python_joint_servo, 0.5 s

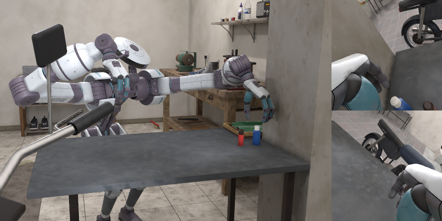R joints 152 72 -75 118 -99 97 -126, 672 -365 1035, 0 -1 -100, 98 -18 0, 36, tips 23 19 141, 23 97 142, 9 54 93. L joints 141 28 -82 69 66 -80 48, 1015 132 946, 0 0 -100, -99 -11 0, 62, tips 21 -17 153, 30 -99 155, 6 -100 155. Torso joints 173. Base. Camera 1997 -1157 1297, -77 60 -20, 62 79 0
right.servo_j([2.652, 1.250, -1.301, 2.066, -1.733, 1.695, -2.203])
right.gripper.move(0.036)
right.move_thumb(0.023, 0.019, 0.141)
right.move_index(0.023, 0.097, 0.142)
right.move_middle(0.009, 0.054, 0.093)
left.servo_j([2.466, 0.486, -1.425, 1.212, 1.155, -1.394, 0.837])
left.gripper.move(0.062)
left.move_thumb(0.021, -0.017, 0.153)
left.move_index(0.030, -0.099, 0.155)
left.move_middle(0.006, -0.100, 0.155)
torso.move(0.173)
base.move(0.000, 0.000, 0.000)

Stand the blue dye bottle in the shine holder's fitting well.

right.servo_j([2.651, 1.251, -1.301, 2.068, -1.733, 1.693, -2.202])
right.move_index(0.023, 0.097, 0.143)
right.move_middle(0.009, 0.055, 0.093)
left.servo_j([2.413, 0.493, -1.450, 1.238, 1.117, -1.340, 0.877])
left.gripper.move(0.051)
left.move_thumb(0.021, -0.021, 0.153)
left.move_index(0.030, -0.093, 0.155)
left.move_middle(0.006, -0.095, 0.155)
